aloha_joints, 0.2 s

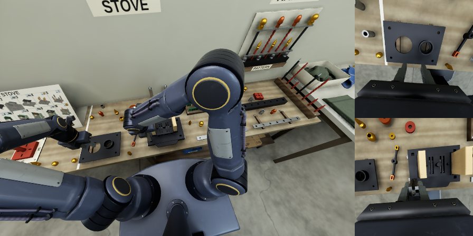R joints -54 42 0 108 -37 43 81, 343 96 178, 26 0 -97, 0 -100 0, 22. L joints 31 16 -2 114 -24 41 -16, 341 409 140, 0 -1 -100, 0 -100 1, 38. Torso joints 476. Base. Camera 40 -12 756, 52 -11 -85, -20 -98 0
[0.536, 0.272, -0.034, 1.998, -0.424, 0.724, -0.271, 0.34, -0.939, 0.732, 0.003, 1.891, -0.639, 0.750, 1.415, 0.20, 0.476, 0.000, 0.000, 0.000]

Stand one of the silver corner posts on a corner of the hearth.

[0.536, 0.273, -0.034, 1.998, -0.424, 0.724, -0.271, 0.34, -0.927, 0.740, 0.004, 1.892, -0.636, 0.741, 1.407, 0.01, 0.476, 0.000, 0.000, 0.000]
